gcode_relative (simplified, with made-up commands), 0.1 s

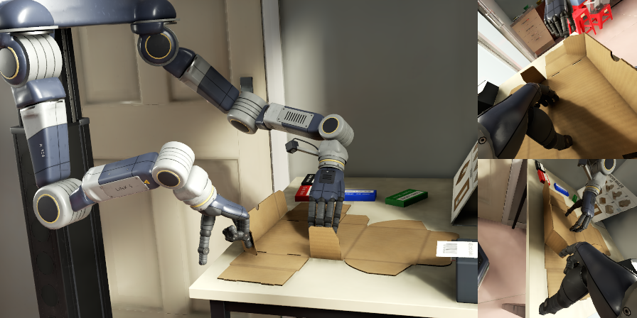R 437 -84 39, 0 2 -100, 35 94 2, 71, tips 15 -12 123, 16 104 124, 6 44 74, -10 40 66, -22 39 59. L 527 165 16, -8 -3 -100, -25 97 -1, 76, tips 15 -1 124, 21 -91 126, 3 -91 123, -12 -93 122, -27 -92 108. Base. Camera 1125 -1115 498, -52 83 -21, 85 51 -7

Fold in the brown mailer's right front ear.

T1 G91 G1 X9.0 Y10.1 Z1.1 A0.1 B0.7 C4.3 S72.1
T2 G91 G1 X0.0 Y0.0 Z0.0 A0.0 B0.0 C0.0 S73.1
